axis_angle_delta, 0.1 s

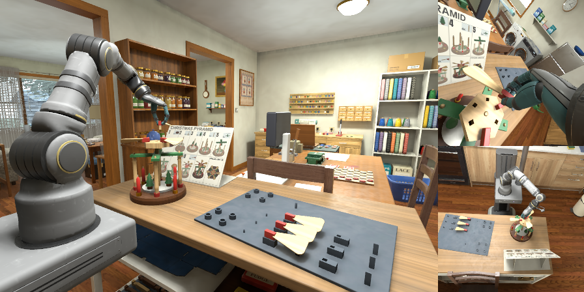R 502 156 1144, 7 -2 -100, 45 -89 5, 8, tips 12 30 105, 20 50 106, 5 50 106. Base. Camera -138 -523 1190, 84 53 -16, 53 -85 0

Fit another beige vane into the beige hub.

position: 2.0 3.1 -2.7; rotation: -0.39 -0.85 -0.36 4.1; gripper: 0.0; thumb: 0.0 0.8 -0.2; index: 0.0 -0.4 -0.1; middle: 0.0 -0.3 -0.1
base: 0.0 0.0 0.0
